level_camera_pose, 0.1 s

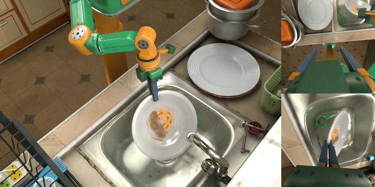R -2 707 519, 8 99 -13, 49 -15 -86, 3. L 74 466 772, 0 100 0, -70 0 -71, 80. Camera 939, -5 80 60, 100 7 0
R500677380508599487549485414003 L518617443500600500430500429080

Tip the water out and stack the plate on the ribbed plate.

R502674387516596477554471421000 L518616443500600500430500429080
